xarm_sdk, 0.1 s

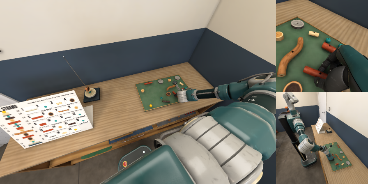R 351 -535 24, 37 2 -93, 4 -100 0, 4, tips 15 33 124, 16 60 126, 6 44 72, -10 40 64, -21 40 57. Base. Head -28 55. Camera 115 -40 687, 51 -26 -82, -46 -89 0
arm.set_servo_cartesian([350.9, -535.0, 24.1, -179.8, -22.0, 2.4])
arm.set_gripper_position(39)
arm.move_thumb(15.4, 32.6, 124.3)
arm.move_index(15.5, 60.1, 125.6)
arm.move_middle(6.0, 43.8, 72.0)
arm.move_ring(-10.1, 40.1, 63.5)
arm.move_little(-21.1, 39.5, 57.1)
base.move(0.0, 0.0, 0.0)
head.move(-27.6, 54.7)

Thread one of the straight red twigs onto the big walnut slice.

arm.set_servo_cartesian([350.9, -535.1, 24.1, -179.8, -22.0, 2.4])
arm.set_gripper_position(0)
arm.move_thumb(15.3, 37.4, 123.3)
arm.move_index(16.5, 56.3, 124.6)
arm.move_middle(6.0, 43.7, 69.9)
arm.move_ring(-10.2, 40.1, 61.5)
arm.move_little(-21.1, 40.6, 55.1)
base.move(-0.1, -0.1, 0.0)
head.move(-27.5, 54.7)
